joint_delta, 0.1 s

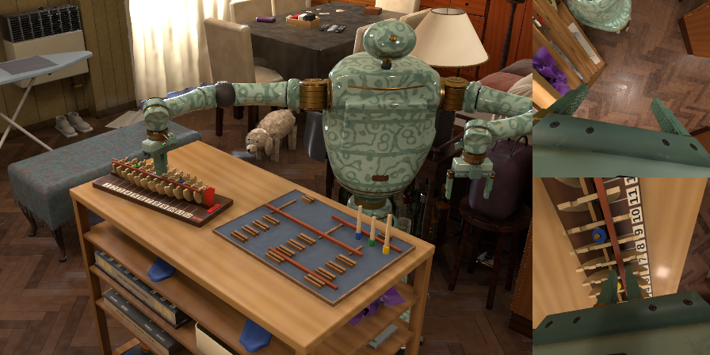R joints 109 103 -96 64 -132 114 -132, 242 -756 119, 1 0 -100, 83 -56 0, 15. L joints 97 60 -93 132 120 -106 105, 371 234 95, 0 0 -100, 0 100 0, 110. Torso joints 305. Base. Camera 1999 -391 1016, -88 -1 -47, 0 100 -1

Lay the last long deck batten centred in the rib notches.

R503507557564427594501500 L502500500500502499500500 B500500500
